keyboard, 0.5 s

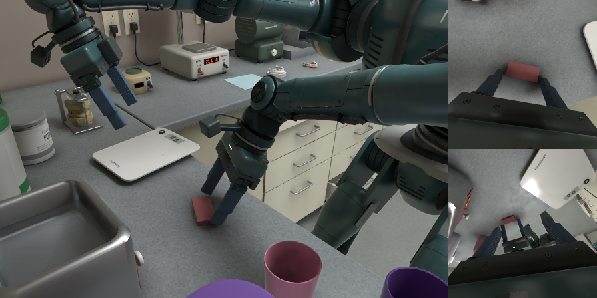R -174 240 581, 41 91 2, -4 0 100, 92. L -21 388 512, -48 87 -11, -23 0 97, 78. Camera 410, 0 48 88, 100 1 0

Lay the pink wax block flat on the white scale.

L> f3 x19
